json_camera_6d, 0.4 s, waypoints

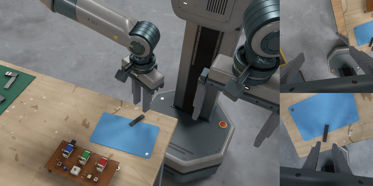R 5 35 853, -1 65 76, -67 -57 48, 32. L 189 72 581, 0 65 76, -87 -38 32, 128. Camera 734, 0 -65 -76
{"right": {"position": [0.005, 0.035, 0.853], "rotation": [-0.740, 0.507, -0.441, -0.672, -0.566, 0.477], "gripper": 0.032}, "left": {"position": [0.189, 0.072, 0.581], "rotation": [-0.498, 0.657, -0.565, -0.867, -0.379, 0.324], "gripper": 0.128}}

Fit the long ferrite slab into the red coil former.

{"right": {"position": [0.012, 0.070, 0.891], "rotation": [-0.751, 0.499, -0.433, -0.661, -0.570, 0.489], "gripper": 0.032}, "left": {"position": [0.189, 0.072, 0.581], "rotation": [-0.498, 0.657, -0.566, -0.867, -0.379, 0.324], "gripper": 0.128}}
